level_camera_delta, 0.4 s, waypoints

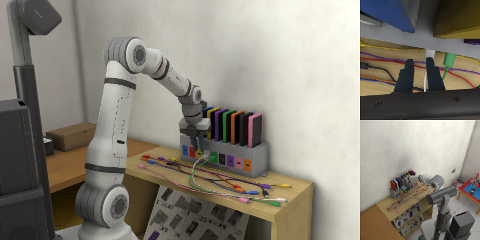R 57 449 1372, 14 97 22, 90 -3 -43, 18. Camera 532, -1 24 97, 100 4 0

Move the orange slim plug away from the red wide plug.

R445502530496445500500
